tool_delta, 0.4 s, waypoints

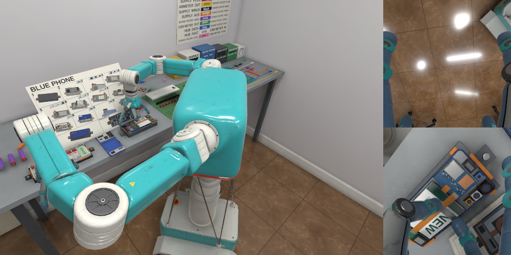R -245 659 898, 0 100 0, -66 0 75, 20, tips 0 -17 123, 77 0 122, 0 17 123, -79 0 121. L -361 574 425, 0 100 0, 19 0 98, 126, tips 0 73 123, 73 0 123, 0 -73 123, -73 0 123. Base. Camera 729, 3 62 79, 100 -6 0

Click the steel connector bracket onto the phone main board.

R512496521500500499485t500513494i500500500m500483491r500500500 L500500500 B499500500
